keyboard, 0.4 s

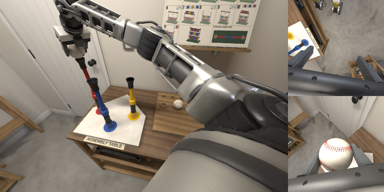R -332 136 501, -47 78 41, 66 0 75, 72. L -302 15 -22, 0 100 0, -73 0 -68, 110. Base. Head -43 40. Camera 586, 0 64 77, 100 0 0

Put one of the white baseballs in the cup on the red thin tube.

R> f7 x10
